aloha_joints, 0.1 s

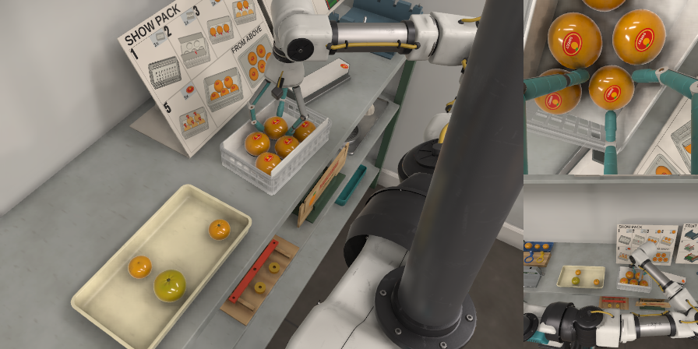R joints 69 85 -63 129 85 -89 48, 464 -418 886, 9 0 -100, 99 -9 9, 59, tips 0 -36 200, 31 18 199, -31 18 199. Torso joints 286. Base. Camera 15 230 1628, 39 -52 -76, -79 -61 1
[1.204, 1.481, -1.092, 2.244, 1.488, -1.553, 0.838, 0.34, 0.000, -0.036, 0.200, 0.031, 0.018, 0.199, -0.031, 0.018, 0.199, 0.286, 0.000, 0.000, 0.000]

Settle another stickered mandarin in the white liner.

[1.199, 1.482, -1.095, 2.244, 1.482, -1.546, 0.837, 0.34, 0.000, -0.036, 0.200, 0.031, 0.018, 0.199, -0.031, 0.018, 0.199, 0.286, 0.000, 0.000, 0.000]
